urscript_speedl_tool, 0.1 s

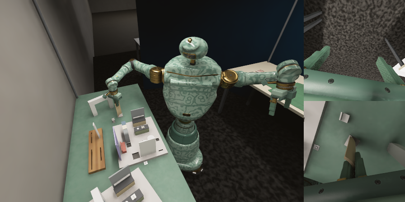R -330 781 964, 0 100 0, -87 0 49, 6. L 639 541 581, 11 97 -23, 91 0 42, 110. Base. Camera 908, -3 62 79, 100 5 0

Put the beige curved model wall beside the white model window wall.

speedl(in_tool([0.000, 0.000, 0.000, 0.00, 0.00, 0.00]), a=5) # right
rq_move(255) # right
speedl(in_tool([0.000, 0.000, 0.000, 0.00, 0.00, 0.00]), a=5) # left
rq_move(0) # left
set_base([0.000, 0.000, 0.00])
